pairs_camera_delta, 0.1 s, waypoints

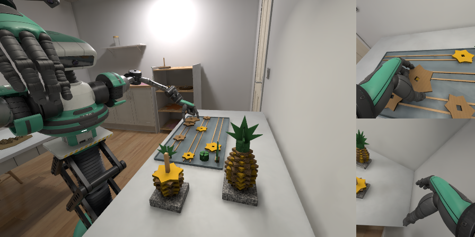R -221 -46 276, 7 93 35, 83 14 -55, 96, tips 15 -12 123, 21 106 124, 4 106 125, -13 107 122, -28 104 102. L 83 4 1045, 14 99 -6, -99 13 -10, 49, tips 15 -6 125, 16 -94 127, 6 -45 63, -10 -42 56, -22 -41 51. Base. Camera 468, -7 -93 -35

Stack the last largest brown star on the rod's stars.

R: position x=+0 y=+0 z=+1 rotation rx=+0.1 ry=-0.1 rz=+0.2 thumb thumb_x=+0 thumb_y=+0 thumb_z=+0 | L: position x=-12 y=+11 z=-82 rotation rx=+0.5 ry=+9.2 rz=+3.7 grip=-15 thumb thumb_x=+0 thumb_y=-9 thumb_z=+0 index index_x=+0 index_y=+8 index_z=+1 middle middle_x=+0 middle_y=+0 middle_z=+0 ring ring_x=-1 ring_y=+0 ring_z=-1 little little_x=+1 little_y=+0 little_z=+0 | base forward=+0 left=+0 turn_left=+0.0
